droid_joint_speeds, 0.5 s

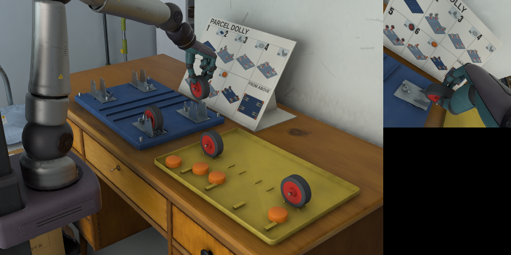R joints -25 13 -17 98 -6 32 16, 576 84 162, 1 0 -100, 100 -4 1, 20, tips 14 28 124, 24 63 126, 6 64 125, -10 42 56, -22 42 51. Torso joints 523. Base. Camera -258 -977 661, 54 71 -44, 80 -60 0

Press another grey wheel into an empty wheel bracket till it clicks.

[-0.02, 0.01, -0.01, 0.00, 0.00, -0.01, 0.01, 0.95, 0.002, 0.000, 0.001, 0.000, 0.000, 0.000, 0.000, 0.000, 0.000, 0.000, 0.000, 0.000, 0.000, 0.000, 0.000, 0.000, 0.000, 0.000, 0.000]
